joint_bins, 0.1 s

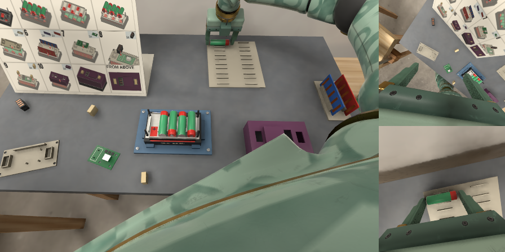R joints 82 53 -87 76 -133 84 32, 580 -413 26, 22 -13 -97, -48 -87 0, 80. L joints 125 33 -97 86 157 -124 97, 492 174 319, 0 0 -100, 0 -100 0, 110. Torso joints 356. Base. Head -29 62. Camera 116 -31 473, 41 -23 -88, -48 -88 0

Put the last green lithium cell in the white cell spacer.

128 128 128 128 128 128 128 144 128 128 128 128 128 128 128 255 128 128 128 128 128 128
